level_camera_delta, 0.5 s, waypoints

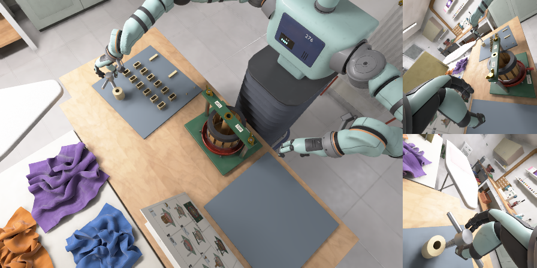R -349 820 610, 0 100 0, -100 0 6, 38, tips 13 14 105, 20 64 105, 6 65 105. L 290 655 225, 0 100 0, 100 0 -8, 44, tips 12 -11 104, 20 -67 105, 5 -68 106. Base. Camera 952, 3 92 40, 100 -4 0

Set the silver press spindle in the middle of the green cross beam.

R500505500500500500482t500509500i500490500m500491501 L500500500500500500501t500500500i500500500m500500500 B500500500
